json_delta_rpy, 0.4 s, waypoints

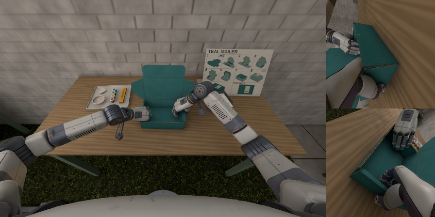R 548 -112 807, 14 -17 -98, 3 99 -16, 24, tips 15 31 123, 21 71 125, 4 71 125, -12 68 122, -27 69 110. L 545 117 802, 66 4 -75, 0 100 6, 4, tips 13 -37 123, 19 -56 124, 4 -56 124, -12 -56 122, -27 -58 109. Base. Head 0 50. Camera 125 0 1366, 65 0 -76, 0 -100 0

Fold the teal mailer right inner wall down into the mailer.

{"right": {"position": {"x": 1.3, "y": -5.9, "z": -2.5}, "rotation": {"roll": 8.3, "pitch": 0.1, "yaw": -0.2}, "grip": 0.00, "thumb": {"thumb_x": 0.9, "thumb_y": 17.0, "thumb_z": -5.3}, "index": {"index_x": -0.9, "index_y": -11.7, "index_z": -3.1}, "middle": {"middle_x": 0.7, "middle_y": -13.1, "middle_z": -3.9}, "ring": {"ring_x": -0.1, "ring_y": -5.2, "ring_z": -1.0}, "little": {"little_x": 0.1, "little_y": -0.4, "little_z": 0.0}}, "left": {"position": {"x": 0.6, "y": 2.2, "z": -9.2}, "rotation": {"roll": 0.4, "pitch": -0.6, "yaw": 0.0}, "grip": 0.00, "thumb": {"thumb_x": 4.1, "thumb_y": -27.3, "thumb_z": -12.2}, "index": {"index_x": 0.3, "index_y": 12.8, "index_z": -4.8}, "middle": {"middle_x": 0.3, "middle_y": 4.4, "middle_z": -2.1}, "ring": {"ring_x": 0.4, "ring_y": 2.9, "ring_z": -1.0}, "little": {"little_x": 0.0, "little_y": -0.8, "little_z": 0.0}}, "base": {"forward": 0.0, "left": -0.1, "turn_left": 0.0}}
